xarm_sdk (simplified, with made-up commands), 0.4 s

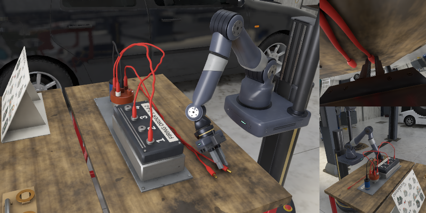R 398 268 18, -22 67 -71, -95 -31 0, 14. Base. Camera 1002 1025 779, -36 -80 -49, -92 39 3
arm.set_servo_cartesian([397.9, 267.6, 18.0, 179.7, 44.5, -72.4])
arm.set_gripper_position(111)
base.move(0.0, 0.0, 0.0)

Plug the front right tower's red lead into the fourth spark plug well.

arm.set_servo_cartesian([399.5, 263.7, 57.7, 181.0, 42.2, -70.5])
arm.set_gripper_position(1)
